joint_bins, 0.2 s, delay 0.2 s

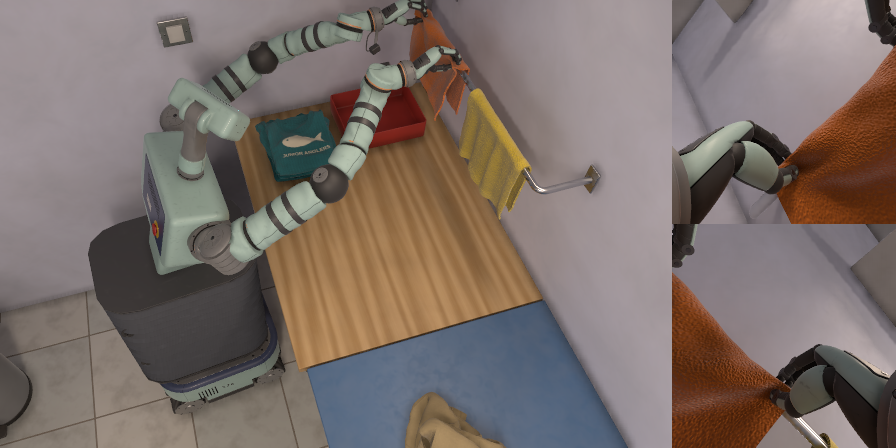R joints 132 37 -81 52 43 -61 90, 800 -67 1269, 86 -8 -50, 50 -4 86, 5, tips 13 33 102, 18 49 104, 3 52 104. L joints 119 45 -56 55 40 -45 63, 817 134 1267, 86 -8 -50, -50 5 -87, 5, tips 14 -33 102, 17 -49 104, 3 -52 104. Torso joints 120. Base. Camera 82 -1060 2265, 21 53 -82, 93 -38 0

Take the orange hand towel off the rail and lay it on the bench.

128 128 128 128 129 127 128 0 128 128 128 127 127 128 128 128 128 128 129 129 131 129 126 129 0 128 128 128 128 128 128 129 129 128 128 128 128 128
